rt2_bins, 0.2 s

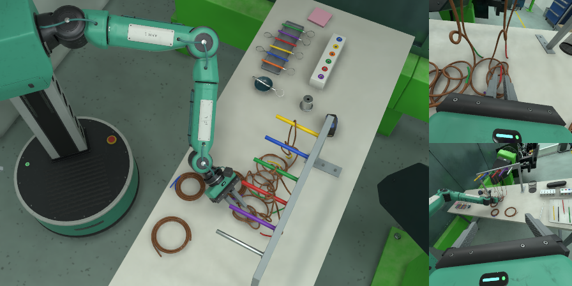R 550 -27 1291, 20 88 -44, 93 -31 -20, 110. L 649 605 890, 71 43 -56, 52 -86 1, 15. Camera 1164 370 2454, -44 13 -89, 31 95 -1

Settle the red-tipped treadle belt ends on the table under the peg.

0 128 128 128 128 128 128 0 131 130 119 128 128 128 221
